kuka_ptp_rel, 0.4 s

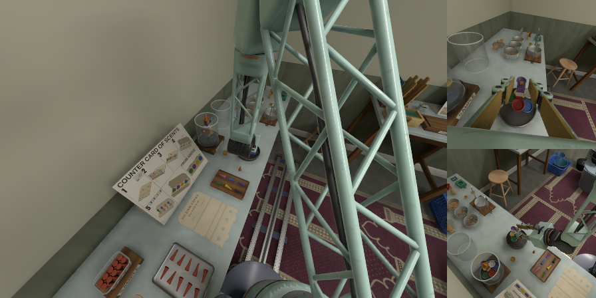R joints -42 42 136 37 -54 -1, 698 376 170, 82 8 -57, 9 -100 0, 43. Torso joints 154. Base. Camera 50 244 781, 59 28 -76, 43 -90 0

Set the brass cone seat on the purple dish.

PTP_REL {A1 -3.14, A2 -1.79, A3 3.82, A4 0.12, A5 -1.59, A6 1.59}
GRIP(54.0)
